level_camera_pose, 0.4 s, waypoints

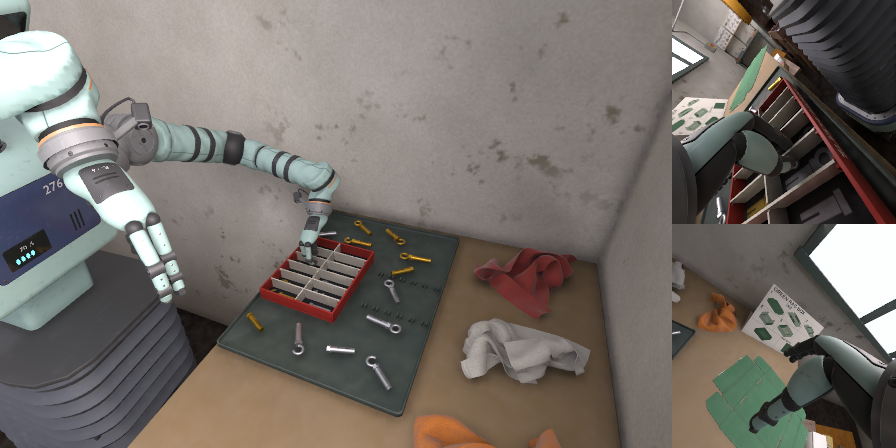R -203 256 316, 0 100 0, 68 0 -73, 81, tips 13 -10 103, 18 89 104, 3 90 105. L -85 615 761, 7 100 -6, 32 4 95, 0, tips 12 -30 105, 19 -42 105, 5 -44 104. Camera 1439, -2 56 83, 100 4 0
R449564329500600500568500427081t500500500i500500500m500500500 L479654440507600494532504595000t500500500i500500500m500500500

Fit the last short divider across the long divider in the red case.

L479654440507600493532504595010t501505500i500491500m500492500
